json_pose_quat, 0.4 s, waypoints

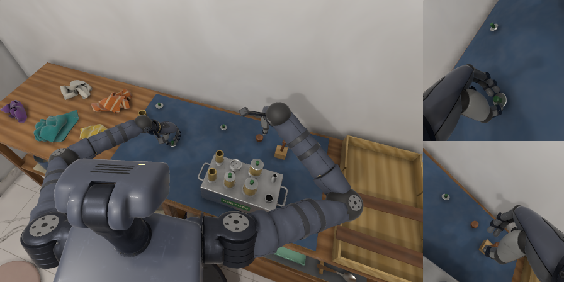R 511 -370 269, 0 0 -100, 99 -17 0, 25, tips 14 27 124, 24 67 125, 7 66 125, -10 41 66, -22 39 59. L 618 24 42, 0 0 -100, -64 77 0, 21, tips 15 -29 124, 24 -65 125, 6 -65 125, -10 -40 66, -22 -39 59. Base. Camera -105 -173 1029, 59 1 -81, 0 -100 -1
{"right": {"position": [0.511, -0.370, 0.269], "rotation": [0.002, 0.765, 0.644, -0.001], "gripper": 0.025, "thumb": [0.014, 0.027, 0.124], "index": [0.024, 0.067, 0.125], "middle": [0.007, 0.066, 0.125], "ring": [-0.010, 0.041, 0.066], "little": [-0.022, 0.039, 0.059]}, "left": {"position": [0.618, 0.024, 0.042], "rotation": [0.000, -0.342, 0.940, 0.001], "gripper": 0.021, "thumb": [0.015, -0.029, 0.124], "index": [0.024, -0.065, 0.125], "middle": [0.006, -0.065, 0.125], "ring": [-0.010, -0.040, 0.066], "little": [-0.022, -0.039, 0.059]}, "base": [0.000, 0.000, 0.000]}

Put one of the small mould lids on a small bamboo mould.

{"right": {"position": [0.511, -0.371, 0.270], "thumb": [0.015, 0.027, 0.125], "little": [-0.022, 0.039, 0.058]}, "left": {"position": [0.618, 0.024, 0.038], "rotation": [0.000, -0.340, 0.940, 0.002], "gripper": 0.008, "thumb": [0.015, -0.035, 0.124], "index": [0.024, -0.057, 0.125], "middle": [0.006, -0.059, 0.125], "little": [-0.021, -0.039, 0.060]}, "base": [0.000, 0.000, 0.001]}
